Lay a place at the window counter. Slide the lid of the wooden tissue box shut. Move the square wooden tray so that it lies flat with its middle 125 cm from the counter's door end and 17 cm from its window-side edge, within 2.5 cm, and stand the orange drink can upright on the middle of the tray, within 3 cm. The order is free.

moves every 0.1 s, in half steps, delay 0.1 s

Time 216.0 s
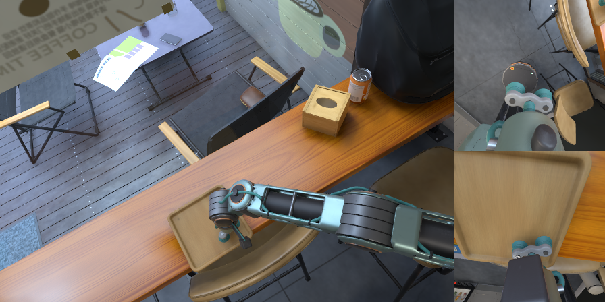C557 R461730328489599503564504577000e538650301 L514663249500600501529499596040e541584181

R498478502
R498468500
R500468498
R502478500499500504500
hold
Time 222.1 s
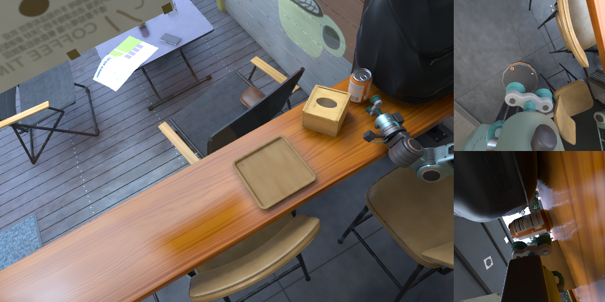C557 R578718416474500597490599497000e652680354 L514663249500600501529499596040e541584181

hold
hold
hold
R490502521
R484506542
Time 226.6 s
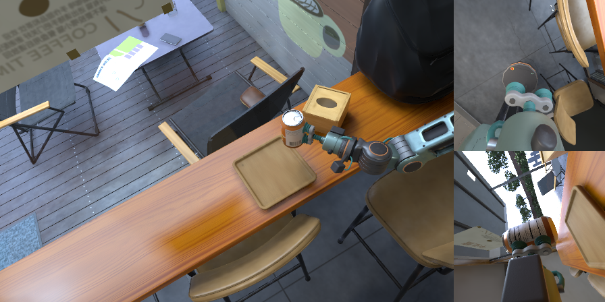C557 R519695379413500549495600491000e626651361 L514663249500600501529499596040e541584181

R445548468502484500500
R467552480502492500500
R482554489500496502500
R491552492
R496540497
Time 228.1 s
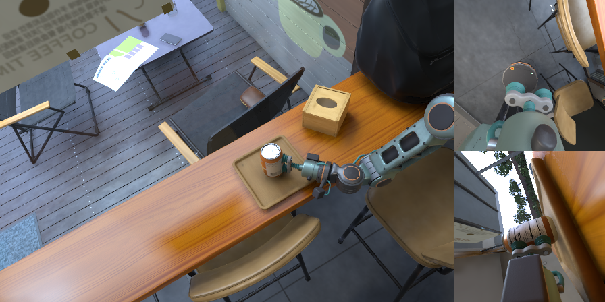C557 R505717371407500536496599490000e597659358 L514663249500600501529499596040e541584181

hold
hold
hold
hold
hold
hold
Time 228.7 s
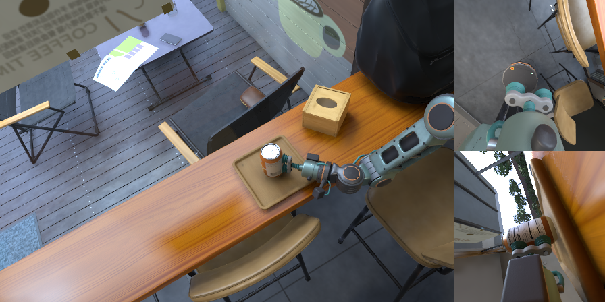C557 R505717371407500536496599490040e597659358 L514663249500600501529499596040e541584181

hold
R503498496
R518496491
R537488486
R552470481
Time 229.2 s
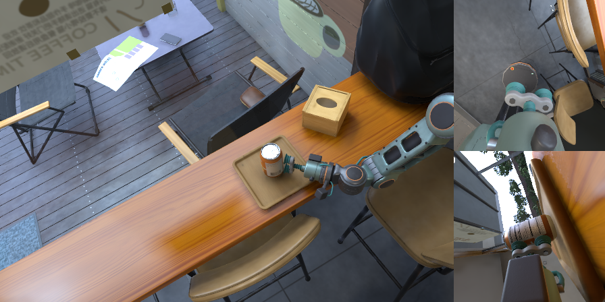C557 R508716369407500536496599490040e599659358 L514663249500600501529499596040e541584181

R556452480
R548452482
R535462486
R518480493
hold
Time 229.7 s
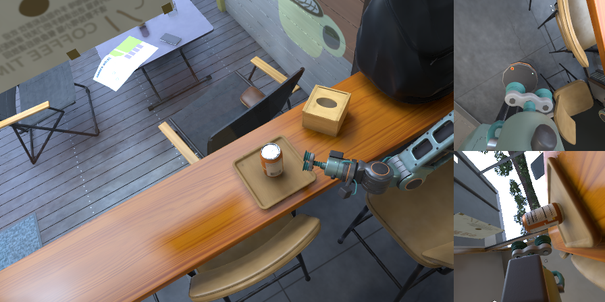C557 R520706365407500536496599490040e615654361 L514663249500600501529499596040e541584181

R498500500
hold
hold
hold
hold
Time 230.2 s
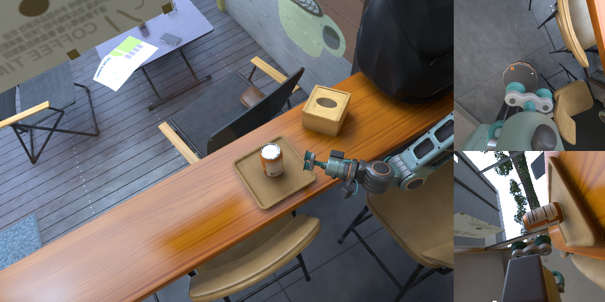C557 R520706365407500536496599490040e616654361 L514663249500600501529499596040e541584181

hold
hold
hold
hold
hold
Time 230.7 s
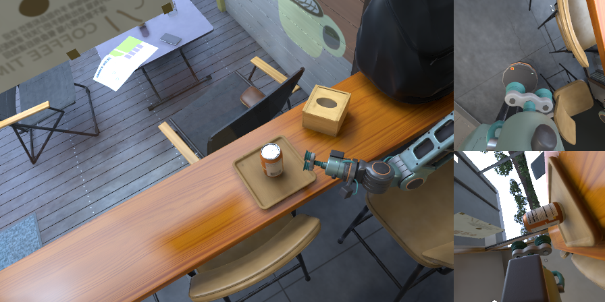C557 R520706365407500536496599490040e616654361 L514663249500600501529499596040e541584181

hold
hold
hold
hold
hold
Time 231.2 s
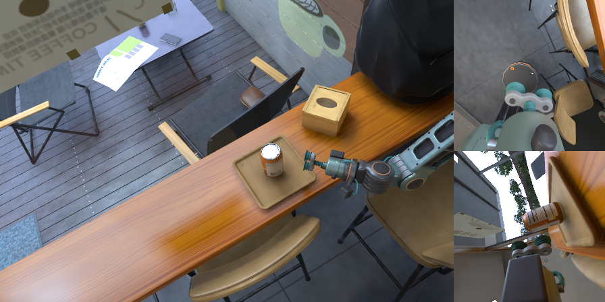C557 R520706365407500536496599490040e616654361 L514663249500600501529499596040e541584181

done
